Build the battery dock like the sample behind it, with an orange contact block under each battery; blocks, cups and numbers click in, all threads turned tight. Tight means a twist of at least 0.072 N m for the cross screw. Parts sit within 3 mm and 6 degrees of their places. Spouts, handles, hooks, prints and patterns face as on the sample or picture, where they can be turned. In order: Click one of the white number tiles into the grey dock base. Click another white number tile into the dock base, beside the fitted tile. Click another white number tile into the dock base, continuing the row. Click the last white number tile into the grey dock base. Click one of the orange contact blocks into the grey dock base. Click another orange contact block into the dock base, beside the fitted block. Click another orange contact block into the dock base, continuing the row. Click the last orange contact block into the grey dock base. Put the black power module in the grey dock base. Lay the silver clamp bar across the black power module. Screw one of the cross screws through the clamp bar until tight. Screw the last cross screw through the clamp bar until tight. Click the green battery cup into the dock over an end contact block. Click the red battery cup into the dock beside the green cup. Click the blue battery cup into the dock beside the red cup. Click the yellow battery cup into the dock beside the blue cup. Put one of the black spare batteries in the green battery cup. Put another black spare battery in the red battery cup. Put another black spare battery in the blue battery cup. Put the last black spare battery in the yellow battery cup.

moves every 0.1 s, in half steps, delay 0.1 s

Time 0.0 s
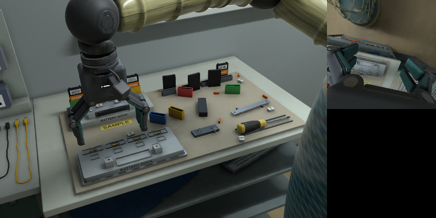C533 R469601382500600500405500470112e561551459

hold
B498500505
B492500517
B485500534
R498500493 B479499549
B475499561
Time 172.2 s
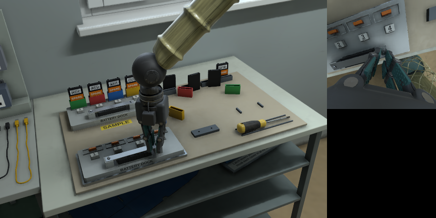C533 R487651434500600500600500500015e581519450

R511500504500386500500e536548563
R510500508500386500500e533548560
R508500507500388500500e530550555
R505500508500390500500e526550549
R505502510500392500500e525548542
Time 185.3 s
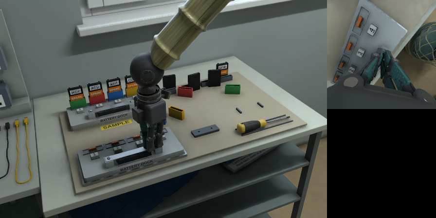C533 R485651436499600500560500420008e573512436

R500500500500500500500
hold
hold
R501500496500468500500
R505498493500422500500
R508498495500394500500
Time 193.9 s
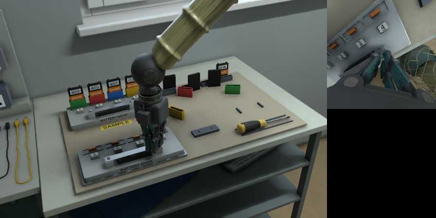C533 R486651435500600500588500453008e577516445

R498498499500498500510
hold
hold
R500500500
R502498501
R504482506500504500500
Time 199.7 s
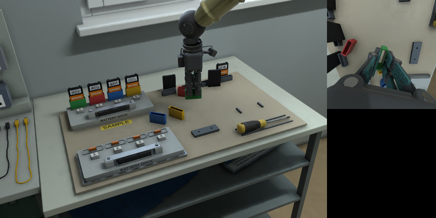C533 R513644495501600501507501400016e598514455

R393492422500490500500
R394490420500490500500
R393490422499488502500
R393490422499488502500
R393492422499490502500
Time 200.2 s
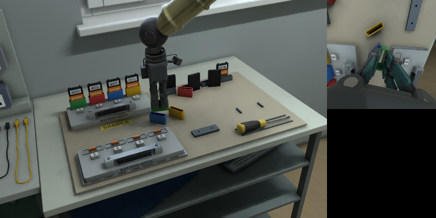C533 R484642474501600500517500401016e577517445

R391492421499490502500
R393492422500488500500
R394492425500488500500
R396498425499490502500
R403504428499490502500e437548475
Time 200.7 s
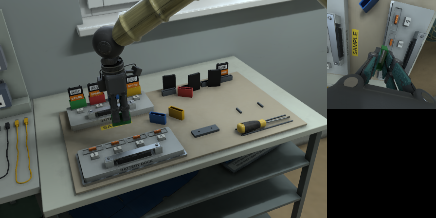C533 R454640453501600500527500404016e556526434

R422518442499488502500e447554488
R442532460499490502500e457548490
R468536477499492502500e472534495
R488530491e487520501
R499516497
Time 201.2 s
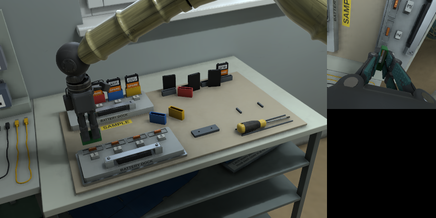C533 R438646442500600500536500407016e546537432

hold
R500498500
hold
hold
hold
R502500501
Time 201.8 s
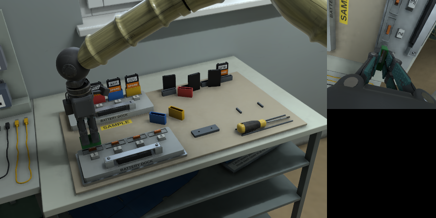C533 R438647441500600500536500407016e546537432

hold
hold
hold
R500504500
R502510501502498501500
R502516501
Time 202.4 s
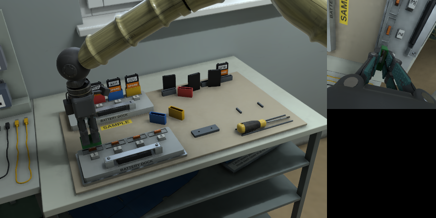C533 R438648442500600500536500407016e546538432

R500518500
R500520500
R500520500
R500520500
R502522501
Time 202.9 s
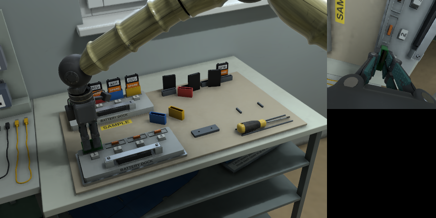C533 R438652442500600500536500407016e545540433

R502522501
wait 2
R502510501
R500500500500500500510
R500498500500500500509
hold
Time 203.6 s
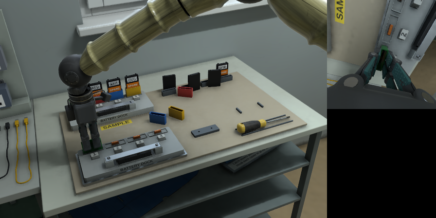C533 R438652442500600500536500407022e545540433

hold
R501496498
R503480499
R505460504500502500510
R525448529500508500500
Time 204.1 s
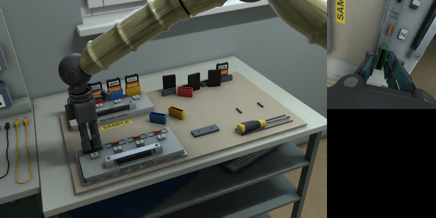C533 R438650442500600500536500407025e546537433

R550448558500516500500
R573462582500520500500
R583478590500518500500
R583490595498518499500
R585492595498520499500e564476540
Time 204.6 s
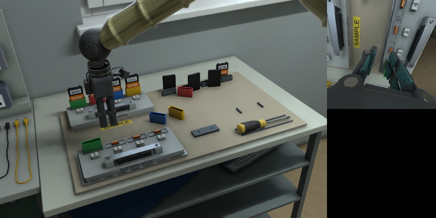C533 R455640460499600501522501403035e563528443

R587494596501520498500e562478535
R585492595501518498500e564482535
R585492595501518498500e563488537
R585494597500518500500e563490537
R585492595500518500500e562492535
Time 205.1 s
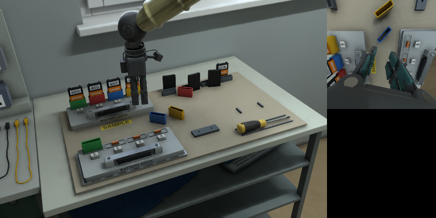C533 R478638486500600500505500400035e581523453

R586490593501520498500e560496532
R585492595501520498500e559500531
R583494595500518500500
R580496591500518500500
R576500585501520498500
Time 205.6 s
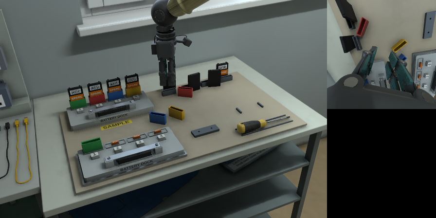C533 R501636512499600500487500401035e597523462

R562510571503520499500
R548522553503518499500
R527526530500512500500
R510524513500506500500
R501516503
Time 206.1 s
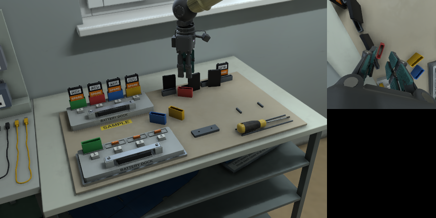C533 R515641527499600500472500404035e602527467

R499504497501502498500
hold
hold
hold
hold
hold
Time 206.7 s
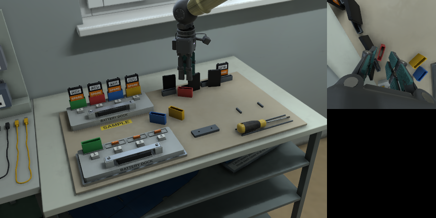C533 R515642527500600500471500404035e602527466

R498498499
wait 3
R492502499502500501489
R486506499
R490514498500498500500
R496524499
R500532500
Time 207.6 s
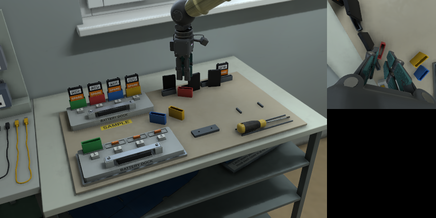C533 R513644527500600501472501404024e599529467

R500534500
R500532500
R501532498
R501534498
R498536499
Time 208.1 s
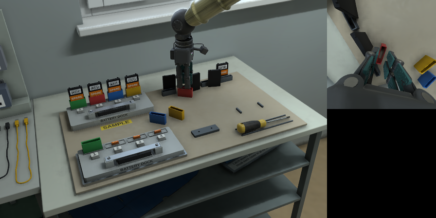C533 R513653527500600500472500404024e597533469

R498526499
R500514500
hold
hold
R500500500499500502477
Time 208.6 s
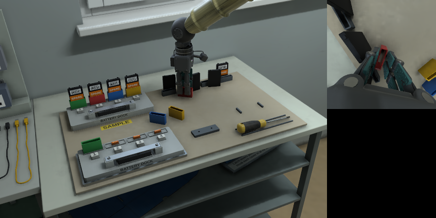C533 R512658527500600501472500404024e596535470

hold
R501500498500500500500
hold
hold
hold
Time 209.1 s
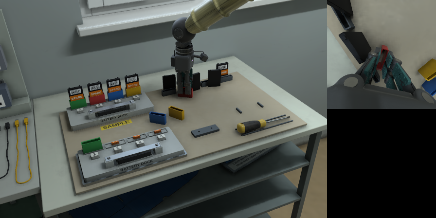C533 R513658527499600500472500404016e597535470

R500480500
R496458494500496500500
R479438471500490500500
R458432443500484500500
R439448419501480498500
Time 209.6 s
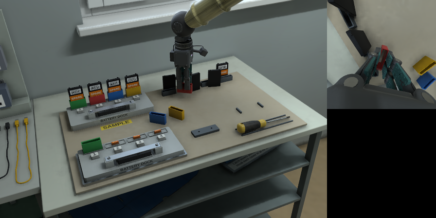C533 R510649523499600500477500403016e597529466

R431470402501478498500
R425484396500478500500
R425488396497480501500e451482462
R425490396498480499500e447486460
R423492395500480500500
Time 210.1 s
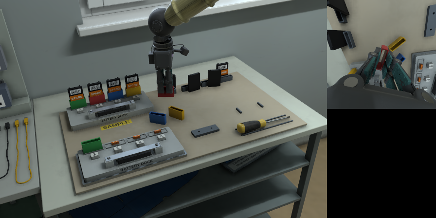C533 R490642496500600500496500400016e585523455

R425492396500480500500
R427490396499480502500
R425490396499478502500
R424492398500478500500
R427498401500480500500
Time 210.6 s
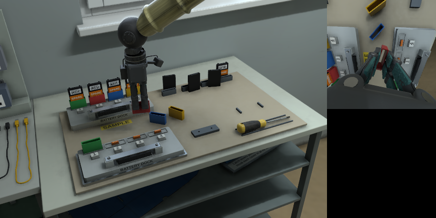C533 R470639468500600501516501401016e570522444

R433506407499480502500
R445518425499480502500
R461528446498480499500
R477532470498486499500
R492528488499492502500
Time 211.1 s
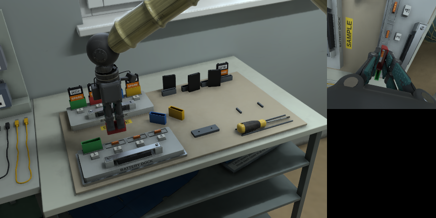C533 R455644448500600500534500406016e559528439

R499516497
hold
hold
hold
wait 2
R502500501
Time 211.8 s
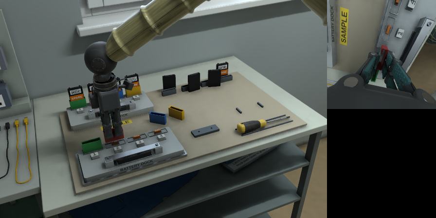C533 R454647447499600500536501407016e558529439

hold
R502498501
hold
hold
R500506500
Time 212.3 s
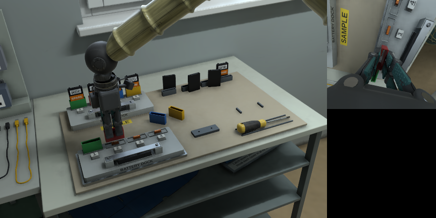C533 R455647448499600500536501407016e559528439

R497512501501498498500
R497520501
R500524500500500500500
R501522498
R500518500
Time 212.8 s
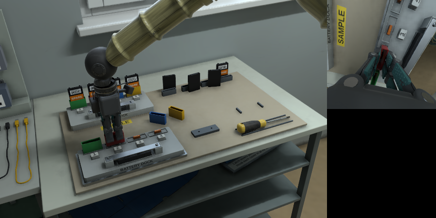C533 R454652448499600500536500407016e557531440

R500520500
R502526501
R502526501
hold
hold
R503512499
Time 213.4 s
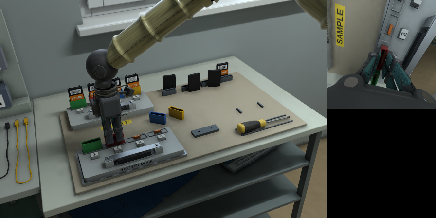C533 R454652448499600500536501407016e557532440

R501502498501500498510
R501500498501500498509
hold
hold
R500496500e498494493
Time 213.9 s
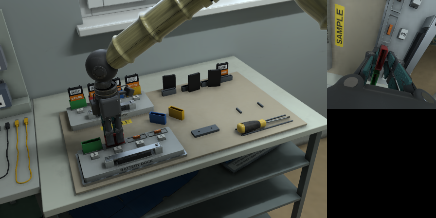C533 R454652448500600500536501407025e557532440

R500482500
R502464501500494500500
R509458510500472500500
R520462521500446500510
R527474530500434500500
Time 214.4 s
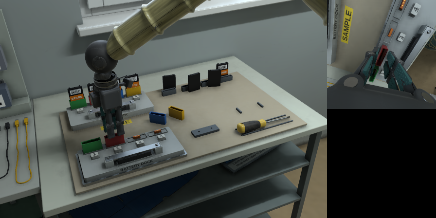C533 R456644450500600501555501416025e562529442

R533486536500432500500
R534494539498430499500
R534496539498430499500
R535502537500430500500
R535502537500430500500
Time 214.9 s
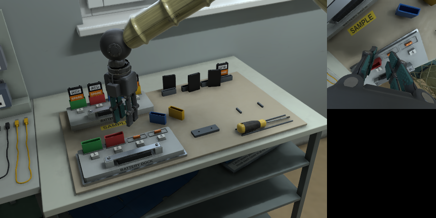C533 R466642460499600500594501467035e575533457

R534502539500432500500
R536504540501432498500
R537504538501430498500e540520535
R535504537500430500500
R534504539500430500500
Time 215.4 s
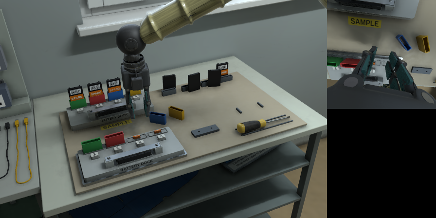C533 R475643471500600500595500531035e586540468

R534506539500432500500
R534508539500432500500
R533512536500430500500
R531520536500430500500
R529526531500434500500
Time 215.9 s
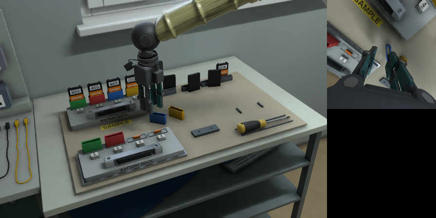C533 R484646481499600500557500582035e598548477

R520528521500452500500
R507524509500472500500
R500514500501486498500
hold
R500498500
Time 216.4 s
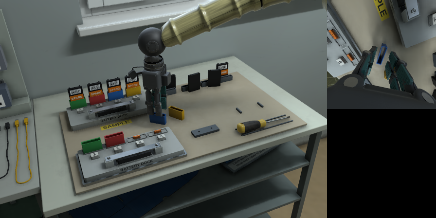C533 R487651484500600500534500594035e600553480

hold
R500502500500502500494
R499508497
R501516498502502501500
R500524500
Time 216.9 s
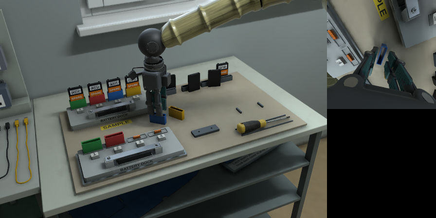C533 R487653484500600500535500594029e599553480

R500528500499502502500
R498524499
R500516500500500500500
hold
hold
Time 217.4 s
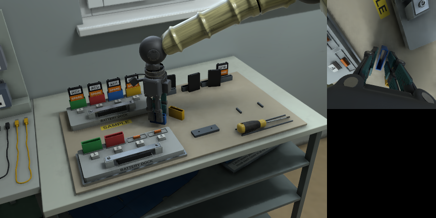C533 R487658484500600500536500593029e599556480

R500500500500500500472
R500500500
hold
hold
hold
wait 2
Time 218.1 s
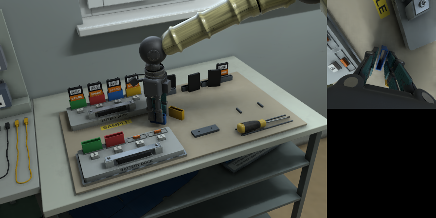C533 R487658484500600500536500593016e599556480

hold
hold
hold
R498480495500492500500
R491460484500482500500
R477446455500468500500
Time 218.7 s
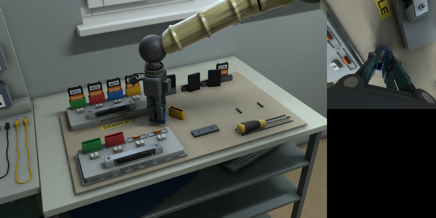C533 R486653482499600500527500596016e599554480

R459444424500454500500
R449452405501448498500
R448462402501446498500
R454482414500446500500
R462500432499450502500
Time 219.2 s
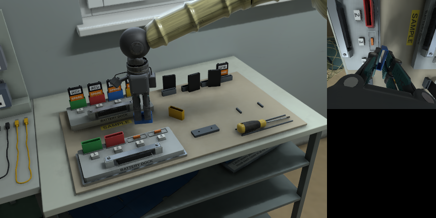C533 R474643460500600501483499599016e588550474

R477516459499464502500
R491522484500478500500
R500516496498490499500
hold
hold
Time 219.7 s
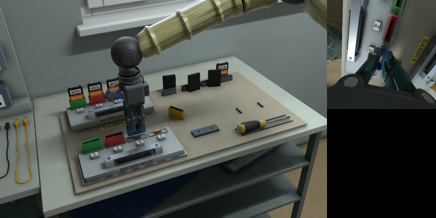C533 R471647454500600500464500593016e584554474

R498504499
R498512499
R500520500
R500524500
R500522500
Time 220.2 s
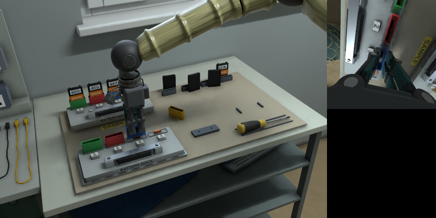C533 R471651454500600500464500593016e583555474

R500520500
R500518500
R500526500
hold
hold
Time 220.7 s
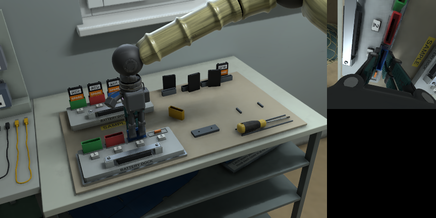C533 R471652454499600500464500593016e583556474

R500512500
R500502500500500500510
R500500500500500500509
hold
R501498498
R501494498
